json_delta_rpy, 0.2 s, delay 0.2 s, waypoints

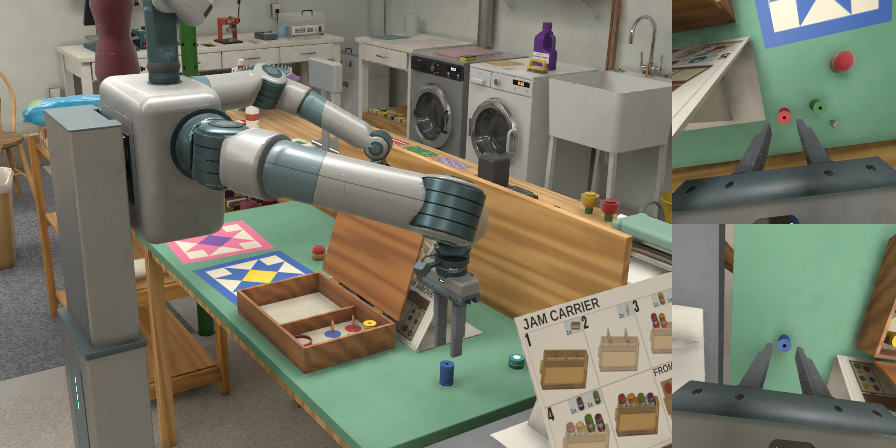R 500 -370 89, 0 0 -100, 0 100 0, 43. L 710 234 97, -1 0 -100, 0 100 0, 47. Base. Camera -477 -1597 913, 47 81 -34, 87 -50 0

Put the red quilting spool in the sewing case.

{"right": {"position": {"x": -0.4, "y": 0.4, "z": 0.3}}, "left": {"position": {"x": -6.3, "y": -0.9, "z": -7.2}, "rotation": {"roll": -0.3, "pitch": -0.4, "yaw": 0.0}}, "base": {"forward": -0.8, "left": 0.1, "turn_left": 0.0}}
